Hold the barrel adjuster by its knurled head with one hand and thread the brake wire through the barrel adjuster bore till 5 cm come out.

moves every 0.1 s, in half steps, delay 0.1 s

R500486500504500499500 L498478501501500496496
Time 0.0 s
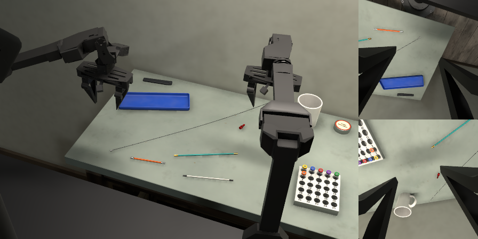C542 R563699487500600499406500534066 L451698486499600500406499534066

L501492502501506496500
L506514506499518496488
L515548514499536496500
L524580521499558496489
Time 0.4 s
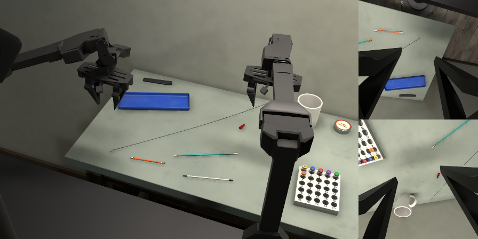C542 R563699487500600499406501534066 L451701487499600500409499542050

L531606528499574496500
L536626530499584498492
L534630531499582498500
L531626530499574498500
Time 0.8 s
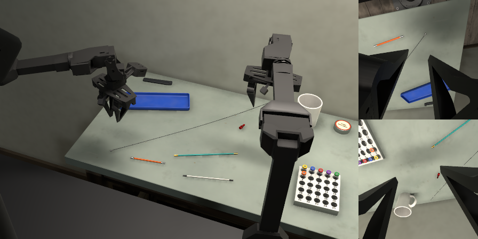C542 R563699487500600499406501534066 L456720491500600499436500577032

L525614525499556496500
L520598521499534496500
L513578514499516498500
L510556509499506498500
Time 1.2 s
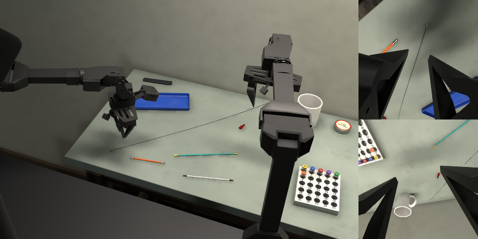C542 R563699487500600499406501534066 L460737494500600499458501591032

L506534504
hold
hold
hold
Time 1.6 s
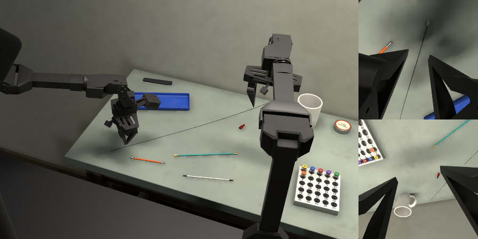C542 R563699487500600499406501534066 L460742495500600499459501591032

L501496502499500498494
L501502504
L499510504501500497486
L500520506502498499500
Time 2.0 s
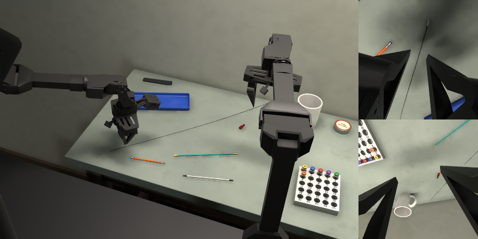C542 R563699487500600499406501534066 L460742495500600499459501591018

L500528506502498499495
L500530506
L499526504
L499516504
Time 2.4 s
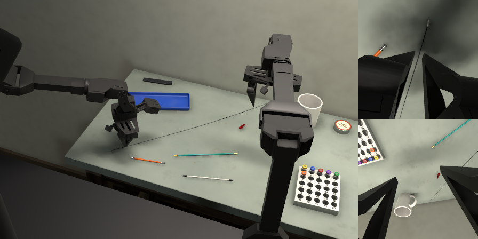C542 R563699487500600499406501534066 L460747495500600499458501591013

hold
hold
hold
L501496504499498498487
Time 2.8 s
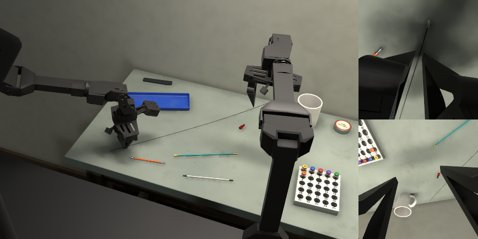C542 R563699487500600499406501534066 L460749495500600499458501591013

hold
hold
hold
hold
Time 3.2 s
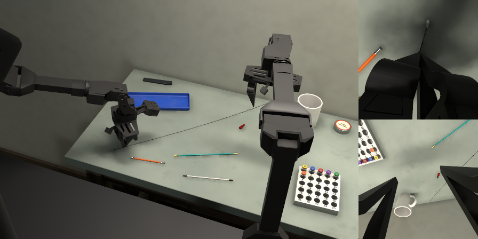C542 R563699487500600499406501534066 L459749496500600499458501591000

hold
L498468505502502493500
L491446510502506489500
L481438513502508489500
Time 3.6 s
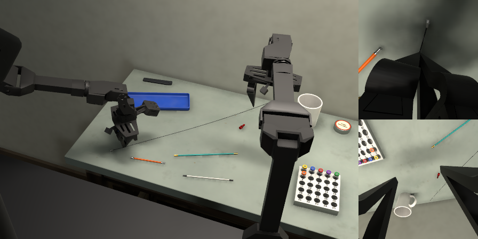C542 R563699487500600499406501534066 L459749496500600499459501591000

L478434516502508489500
L488434515502506489500
hold
hold
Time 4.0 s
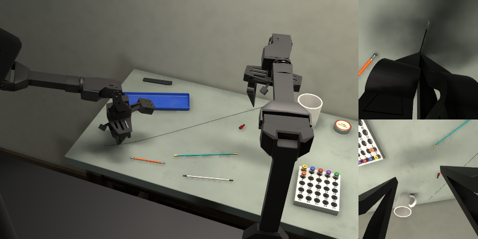C542 R563699487500600499406501534066 L455747497500600499463501593000

hold
hold
hold
hold
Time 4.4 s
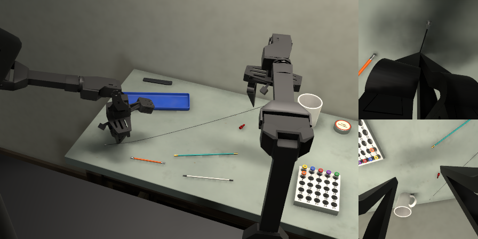C542 R563699487500600499406501534066 L455747497500600499463501593000

R491498516504508499497 L498452507502502489500
R482512534504518499500 L487452513502506489500
R464532563503534497494 L470454523502512489500
R451548584503546497486 L453454531502516489500
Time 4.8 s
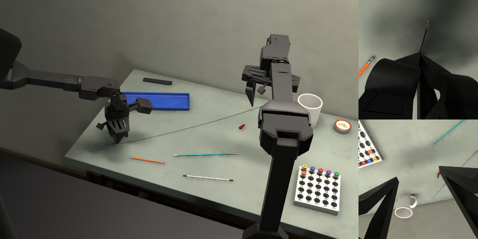C542 R561701490501600498409501542057 L452747498499600499466501594000

R437560600503556497500 L441456537502520489500
R429568609503562497493 L435458539502522489500
R425572610501564496500 L431460540502522489500
R424574611501566496493 L431462538503522490500
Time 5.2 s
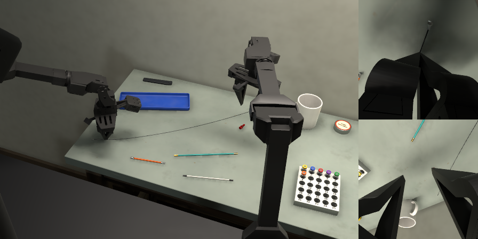C542 R551712505502600497429504571042 L441747503499600499478501598000

R424574611501564496500 L433466538503520490500
R427572607501564496495 L436470536503518490500
R432572599501556496500 L449472530503514490500
R441570588503546497500 L464472525503510490500
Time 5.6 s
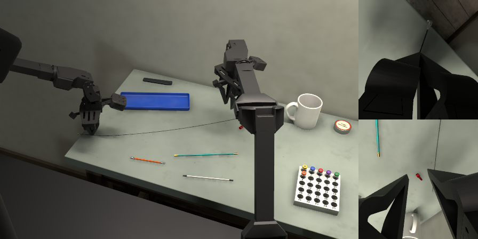C542 R540726521503600494460506591030 L430748508499600498489502599000

R454568569504530499500 L482470515
R465562552506518498500 L495468510
R475544538506508500500
R482528527
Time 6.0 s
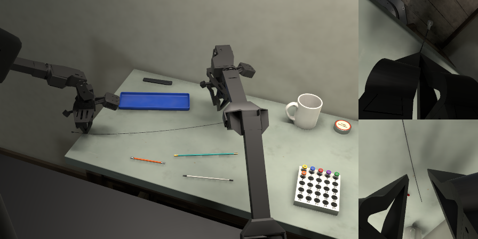C542 R534738530504600493473507596030 L427748509499600498491502600000

R488508521
hold
hold
hold
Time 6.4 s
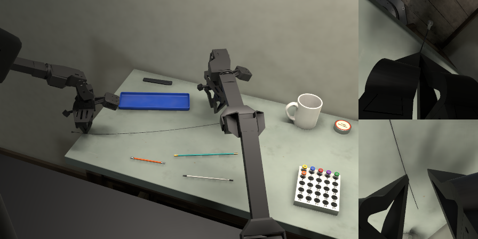C542 R533741532503600495473506596030 L427748509499600498491502600000

R499470496509504501496
R502462487509508501491
R503454478511512502500
R503446478514514504495
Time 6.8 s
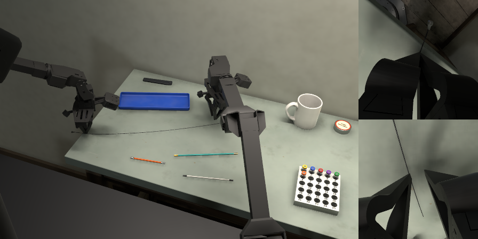C542 R533743530503600494476507597021 L427748509499600498491502600000

R502464482
R502480489510508503497
R503488497509504501500
R501480504
